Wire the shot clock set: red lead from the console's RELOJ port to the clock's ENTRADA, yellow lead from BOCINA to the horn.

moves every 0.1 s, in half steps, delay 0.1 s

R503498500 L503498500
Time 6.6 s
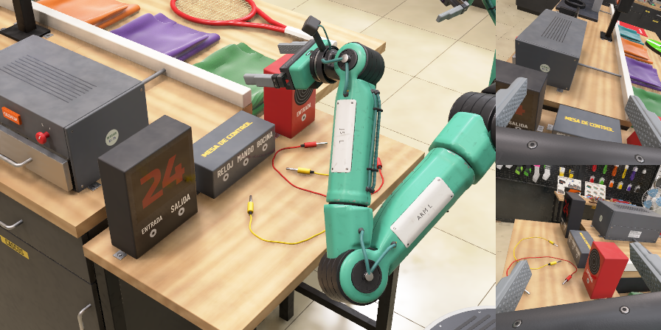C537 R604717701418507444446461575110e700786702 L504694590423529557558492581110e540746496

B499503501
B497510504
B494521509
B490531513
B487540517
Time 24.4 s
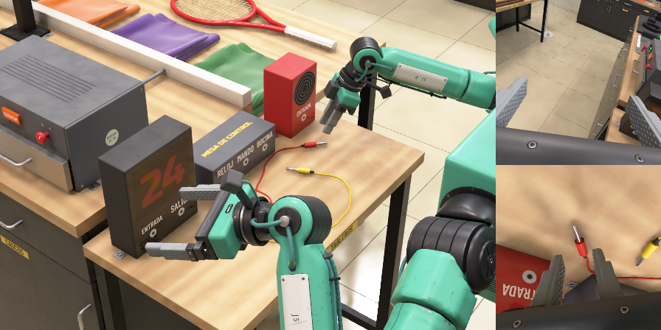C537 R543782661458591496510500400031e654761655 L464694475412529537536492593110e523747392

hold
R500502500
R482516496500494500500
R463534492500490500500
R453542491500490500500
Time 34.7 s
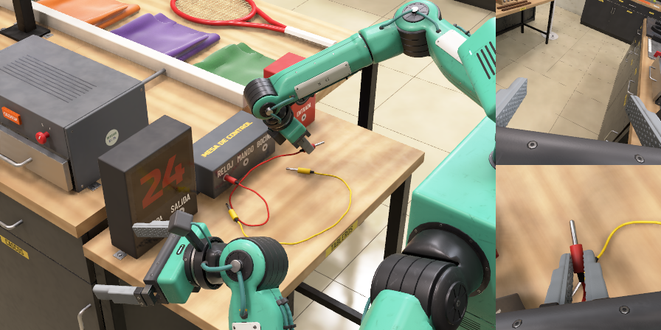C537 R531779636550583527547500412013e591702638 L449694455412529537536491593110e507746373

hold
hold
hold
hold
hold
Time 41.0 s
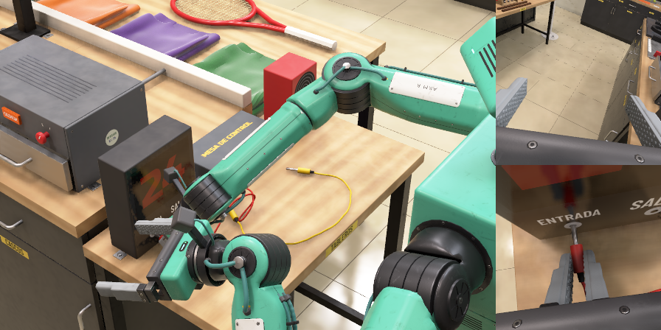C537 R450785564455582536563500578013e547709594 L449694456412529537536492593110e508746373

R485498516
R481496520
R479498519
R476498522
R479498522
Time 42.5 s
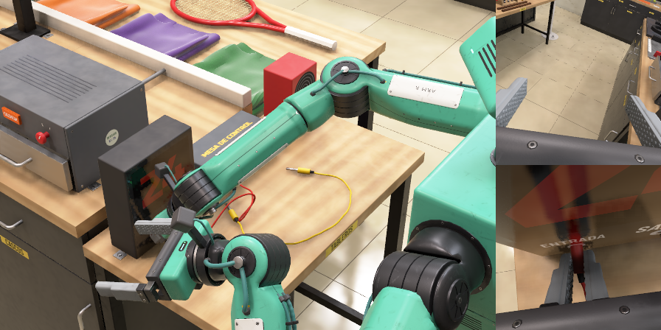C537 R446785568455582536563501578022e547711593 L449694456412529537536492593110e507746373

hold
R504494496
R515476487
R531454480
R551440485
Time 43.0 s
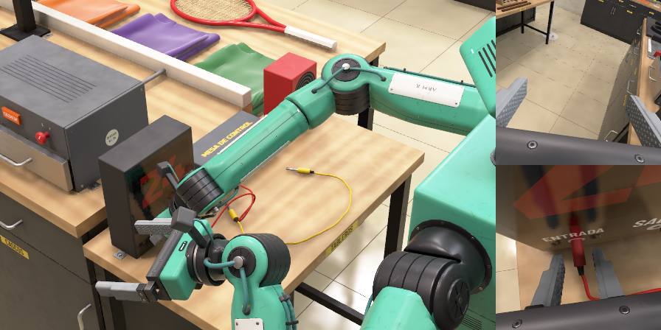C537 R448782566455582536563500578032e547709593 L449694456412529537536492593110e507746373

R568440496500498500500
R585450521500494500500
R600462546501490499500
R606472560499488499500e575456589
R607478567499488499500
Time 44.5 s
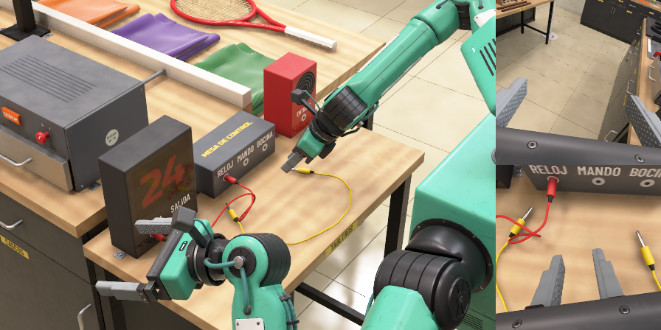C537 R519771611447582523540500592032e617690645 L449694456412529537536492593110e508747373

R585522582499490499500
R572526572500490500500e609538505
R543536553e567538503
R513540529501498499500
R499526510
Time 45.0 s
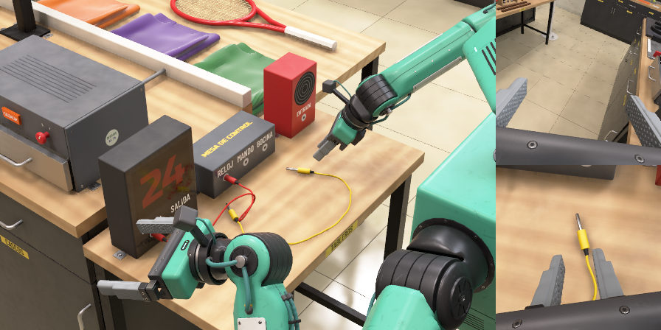C537 R536778629446582518533501594032e647699648 L450694456412529537536492593110e508747373

R497506500500500500500
hold
hold
R490520504500494500500
R478542512500490500500
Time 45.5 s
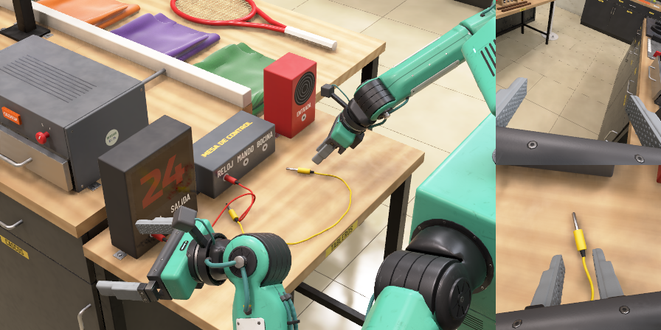C537 R535781630446583518532500595032e646700649 L450694456412529537536492593110e508747373

R473550513500490500500
R476542510500492500500
R485532505501494501500e469510501
R490524502
R496512501
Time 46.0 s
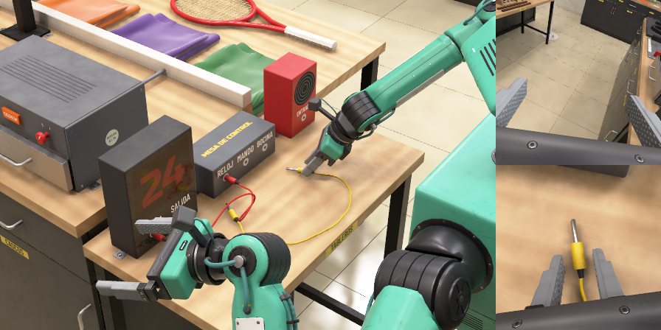C537 R529792632445583514525500597032e639704649 L449694456412529537536492593110e508746373

R500504500
hold
hold
R503498500500500500468
hold
hold
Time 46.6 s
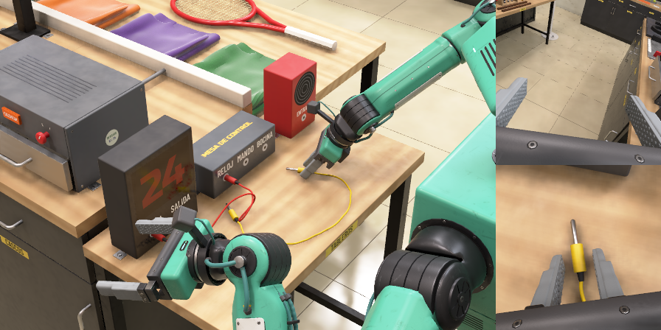C537 R529794632445582514525500597029e637705649 L449694456412529537536492593110e508747373

hold
R503494500
R501472499
R500448500
R501434499
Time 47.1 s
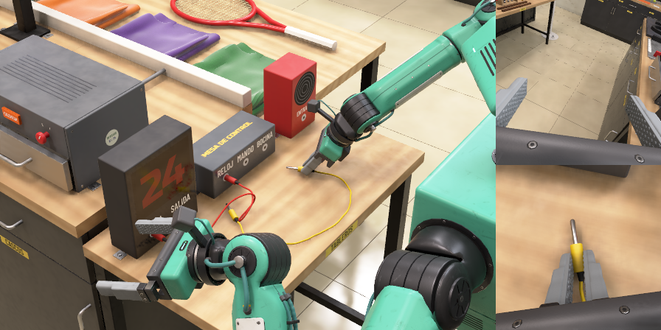C537 R529791633445582514525500597012e638704649 L449694456412529537536492593110e508747373

R503432500e513462496
R501454499
hold
R501500501
hold
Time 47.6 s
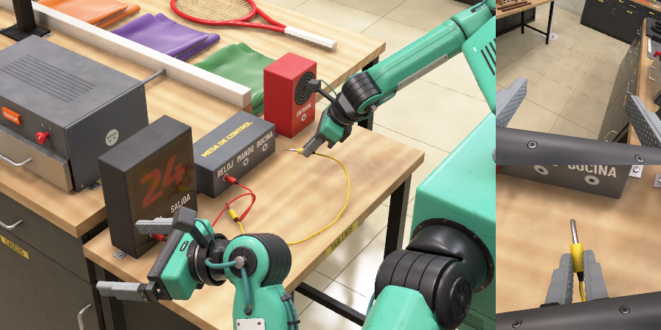C537 R529779632445583514525500597012e641698649 L450694456412529537536492593110e508747373

hold
R489494495500518500500
R472490492500536500500
R455488490500550500500e416502497
R448488494501554501500e401498491
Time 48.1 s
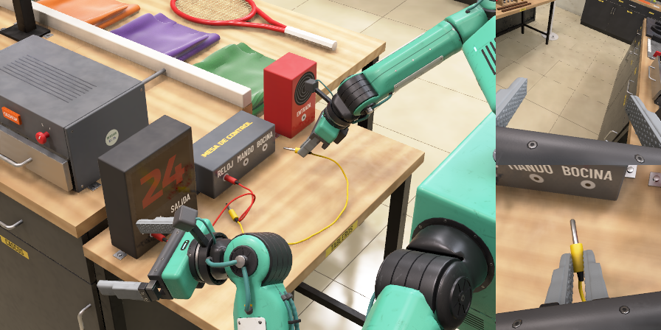C537 R526778632448583521537500593012e636698649 L450694456412529537536492593110e508746373

R451494502501542501500e413500489
R461500512500522500500e446502493
R480502512500508500500e473504496
Re489500497
hold
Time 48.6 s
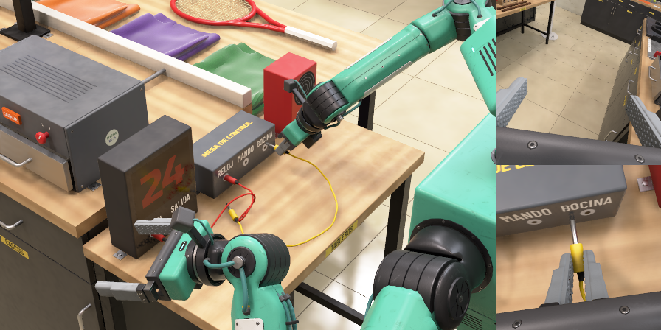C537 R514778633456583536563500578012e618698647 L449694456412529537536492593110e508747373

hold
hold
hold
R504512510
R507526518500502500500
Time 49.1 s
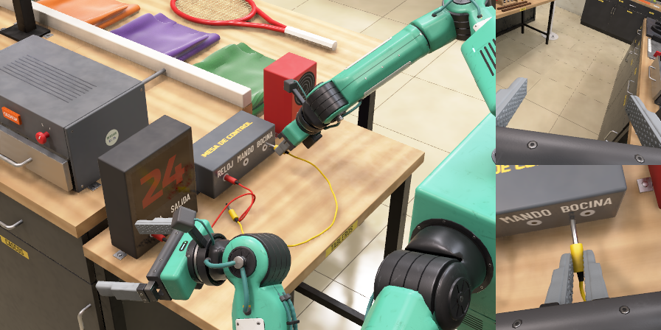C537 R514778633456582536563500578012e618698647 L449694456412529537536492593110e508747373

R509534522
R509532522
R503520517
R499508510
R495502509
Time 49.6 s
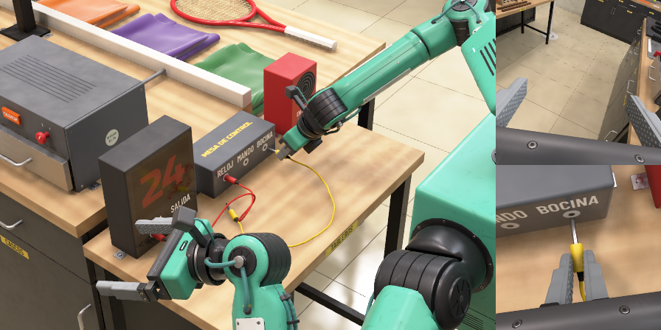C537 R515785638456582536563500577012e619702648 L449694456412529537536492593110e508747373

R493500507
R493498507
R493496507
hold
R500498503
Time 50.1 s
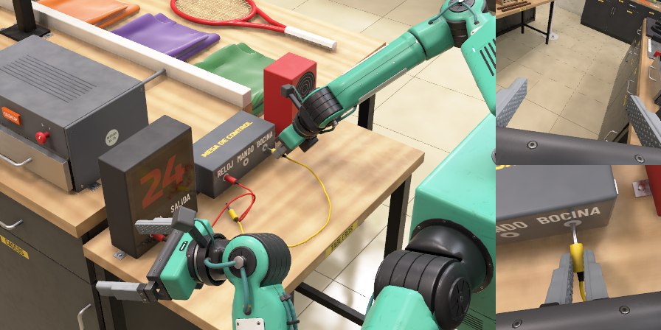C537 R513785640456583536563500577012e618703647 L449694456412529537536492593110e508747373

hold
hold
R494498506e493498499
R488498513e484494496
R485498516
R481500517
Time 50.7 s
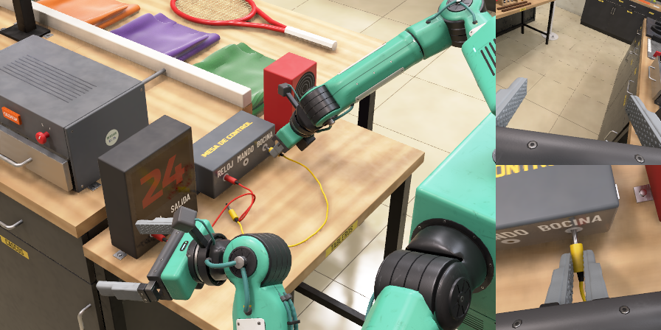C537 R511785642456583536563500577012e617702647 L450694456412529537536492593110e508747373

R482500519
R479498522
R481498520
hold
R499498504
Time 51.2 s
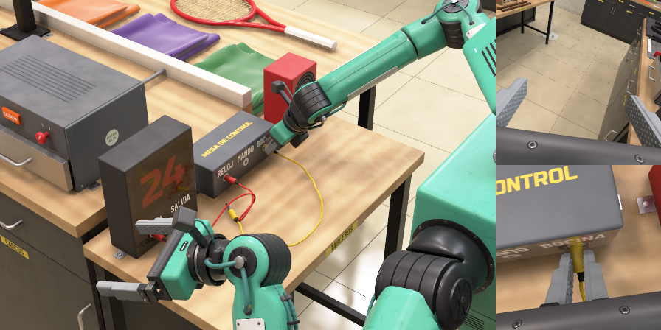C537 R508785644457583535563500577012e614703646 L449694456412529537536492593110e508746373

R506498500
hold
R504498499
hold
hold
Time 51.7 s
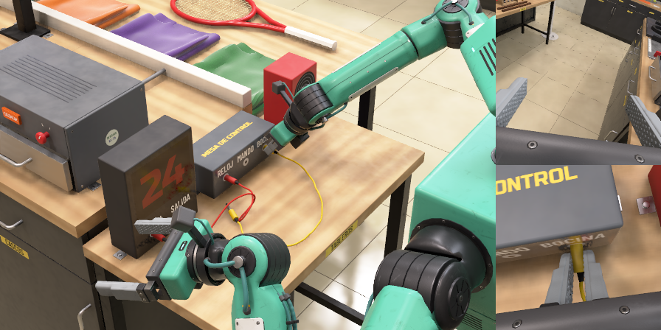C537 R508785644456582536563500577012e615703647 L449694456412529537536492593110e508747373

R504498499499500501520
hold
hold
hold
R504496499
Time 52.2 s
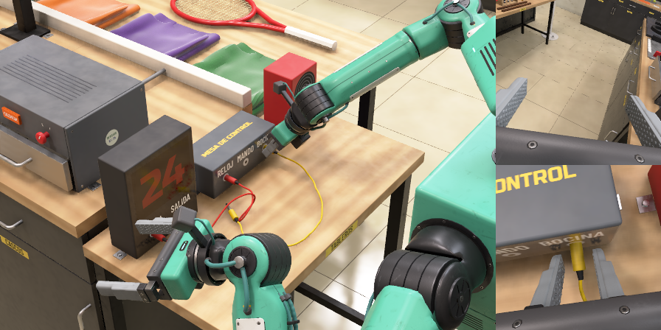C537 R508785644456582535563501577032e615703647 L449694456412529537536492593110e508747373

R514480491
R525462480
R528452463501502501500e514472500
R520454447500504500500e499470496
R496466427500508500500e462478488
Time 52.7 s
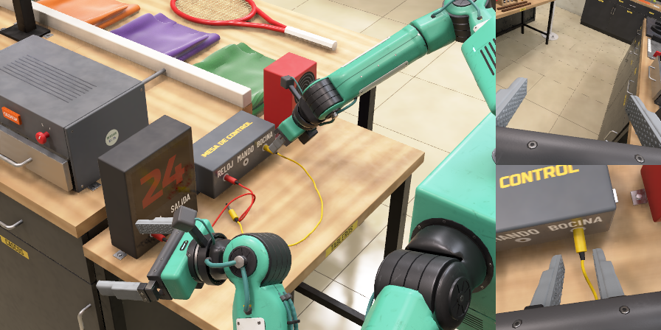C537 R513778638456582536564501577032e619699647 L450694456412529537536492593110e508747373

R473484410500512500500e423494479
R460494398501514499500e400498471
R458496399501514499500e395500463
R460494400501514501500e397502457
R461494399501514501500e400504451
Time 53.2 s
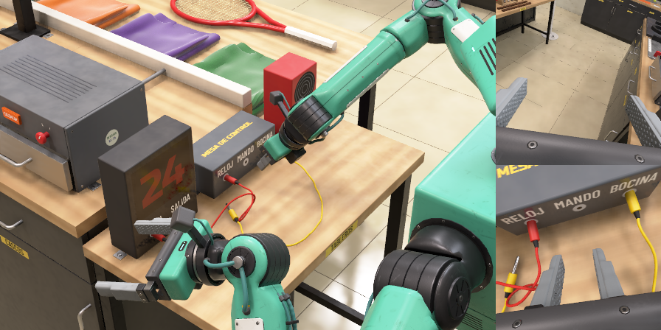C537 R504774614461582542572500569032e600696641 L449694456412529537536492593110e508746373

R461496399501514501500e401502444
R458498405500514500500
R459506413499514501500
R462520430501512501500
R474532464
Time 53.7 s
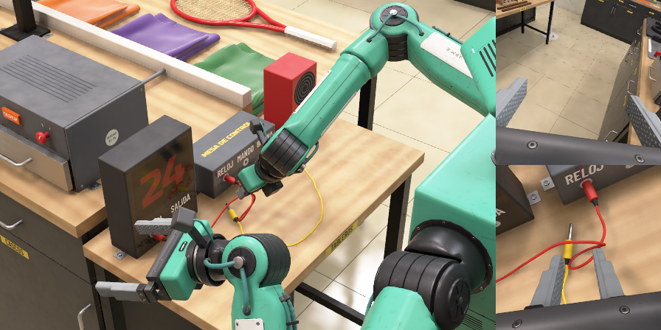C537 R493775588466581547581500559032e575698627 L449694456412529537536491593110e508746373

R486532495499502501500
R496522507499500501500
hold
hold
hold
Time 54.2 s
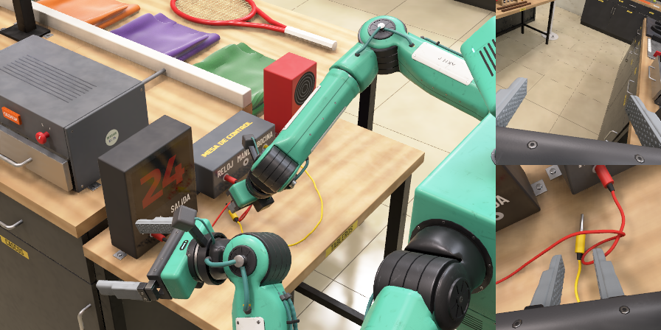C537 R489781586466581548582500557032e569703622 L449694456412529537536492593110e508746373

hold
R497514514500486500496e510500510
R491530527500472500500
R488538530500472500500
R488536524500480500500
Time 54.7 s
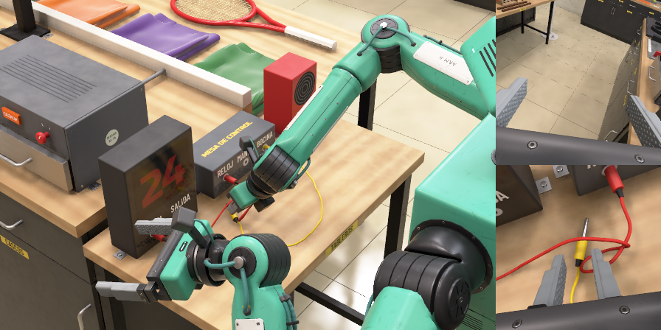C537 R488785590461581543574500567028e571704624 L449694456412529537536492593110e508746373

R489534517500490500500
R490528510
R497520503
R503512497
hold
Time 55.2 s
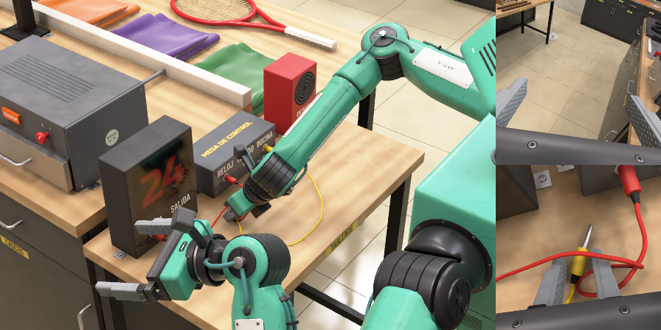C537 R485793593459581541570499572028e572709625 L449694456412529537536491593110e508746373

R503500497
hold
hold
R501500501
R500502500499500501472
hold
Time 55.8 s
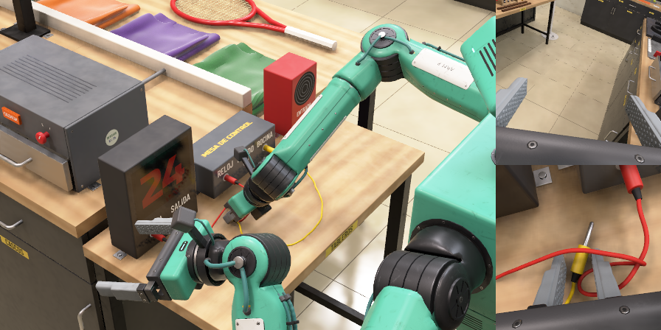C537 R485793592458581541570500572028e572710625 L449694456412529537536492593110e508746373

hold
hold
R501498499
R504488490
R508476474
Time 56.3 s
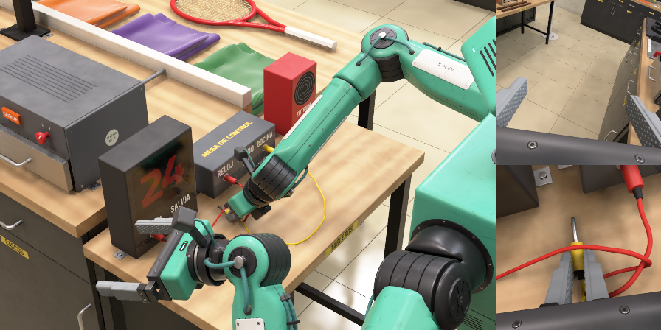C537 R485793592458581541570500572013e572710625 L449694456412529537536492593110e508746373

R520474456e487480488
R531478444
R540472444
R539460454
R531448471
